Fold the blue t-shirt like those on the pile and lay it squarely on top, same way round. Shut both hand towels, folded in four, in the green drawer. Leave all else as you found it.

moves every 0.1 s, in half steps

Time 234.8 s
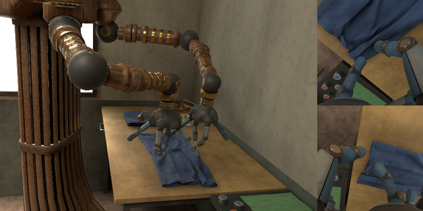C514 R506620534497600500531501595030t500475679i646500658m500525678r354500658e447528453 L548623573490599508476490597029t500525679i646500658m500476679r354500657e535514662

R509528519502490494500 L531528466492526494500e495526462
R511528520500492497500 L533526467495524494500e493522458
R510530524498494499500 L530524467495524494500e492526463
R510530527500496500500 L529524469495524494500e491526464
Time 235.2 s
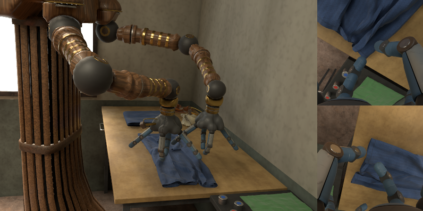C514 R509626538500600500525500597030t500475679i646500658m500525678r354500658e451532456 L555628566494600506493494600029t500525679i646500658m500476679r354500658e534519655

R509528529500496500500 L528524471495522494500e490526469
R508528527500494500500 L525522471493520495500e490524469
R508528527 L524520473493520495500
R509524526500496497500 L524518476495520494500
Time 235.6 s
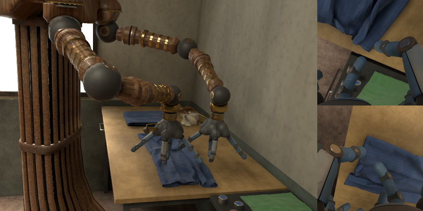C514 R512634544499600500522500598030t500475679i646500658m500525678r354500658e456537460 L563634558498600502512498599029t500525679i646500658m500476679r354500658e532523648

R507522525 L519518479496516495500
R504512515500498500500 L512510489497510498500
hold
hold
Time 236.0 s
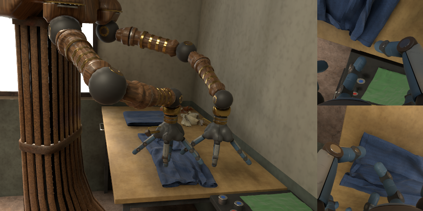C514 R513637547499600500520500598030t500475679i646500658m500525678r354500658e459540462 L566637554499600500520500598029t500525679i646500658m500476679r354500658e531526645

hold
hold
R499506502 L497506500
R499516502 L497514500
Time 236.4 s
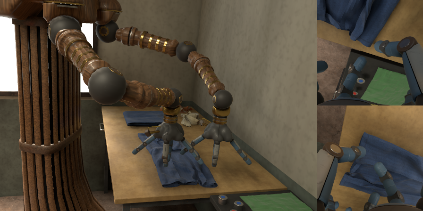C514 R513637547500600500520500598030t500475679i646500658m500525678r354500658e459540462 L566638554499600500520500598029t500525679i646500658m500476679r354500658e531527645

R499526502 L497526500
R499534502 L500532500500498497500
R499540502e501518508 L498540499e489526478
R497544500e501520508 L497544498
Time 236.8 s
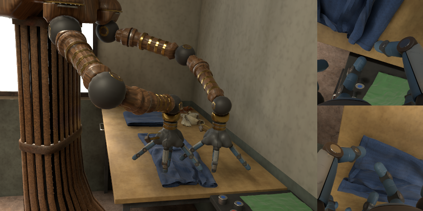C514 R513645547499600500520500598030t500475679i646500658m500525678r354500658e458544464 L566645554500600500519500598029t500525679i646500658m500476679r354500658e529531642

R499548502500500497500e499526509 L497546498
R500548500 L498546499
R500542500 L498540499
R499536502 L498536499
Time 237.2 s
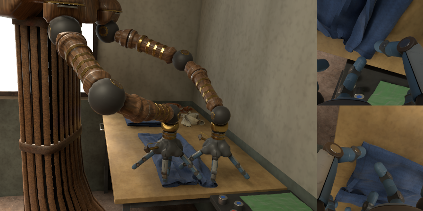C514 R513655546500600500520500598030t500475679i646500658m500525678r354500658e458549465 L566655553500600500519500598029t500525679i646500658m500476679r354500658e526538638

R497528500500500500500 L497528500
R499518502 L497518500
hold
hold
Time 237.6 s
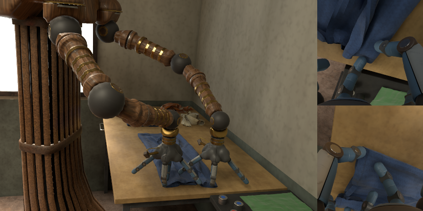C514 R513660546500600500520500598030t500475679i646500658m500525678r354500658e458552466 L566660553500600500519500598029t500525679i646500658m500476679r354500658e525542637

L498498503m500499500
hold
hold
R499500502
L499500502
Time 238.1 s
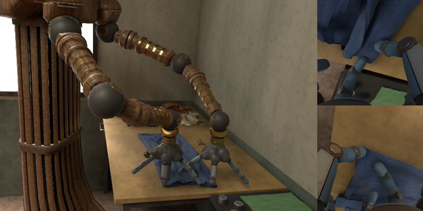C514 R513660546500600500520500598030t500475679i646500658m500525678r354500658e458552466 L566660553500600500519500598030t500525679i646500658m500476679r354500658e525542637

R498500503
R498500503 L496500502
hold
R497500500 L498500503
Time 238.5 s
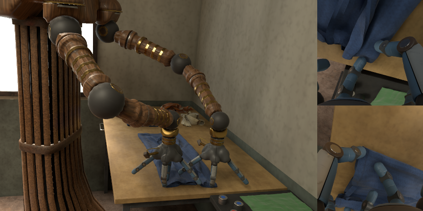C514 R513661546500600500520500598030t500475679i646500658m500525678r354500658e458552467 L566661552500600500519500598030t500525679i646500658m500476679r354500658e525542637

R497502500
L498500503
hold
R499500502 L499502502
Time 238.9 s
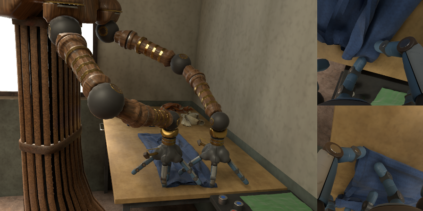C514 R513661546500600500520500598030t500475679i646500658m500525678r354500658e457552467 L566661553500600500519500598030t500525679i646500658m500475679r354500658e524542637

R499502502
hold
Lm500499501
R498502503m499500501 L498500503
hold
